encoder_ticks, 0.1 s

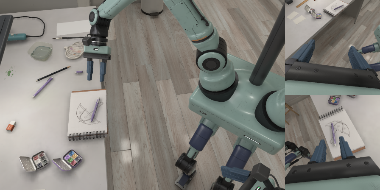R joints 63 9 -7 105 52 65 49, 213 -502 131, 60 33 -72, 48 -88 0, 38. L joints -4 15 -2 97 37 66 56, 363 50 240, -2 -81 -59, -96 18 -21, 94. Torso joints 257. Camera 635 35 846, -50 -37 -78, -59 80 0
2759,2150,1965,3244,2642,2791,2601,38,1998,2217,2030,3155,2474,2800,2680,94,257

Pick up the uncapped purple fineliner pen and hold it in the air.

2747,2181,1972,3268,2661,2730,2570,38,1998,2217,2030,3155,2474,2800,2679,94,257
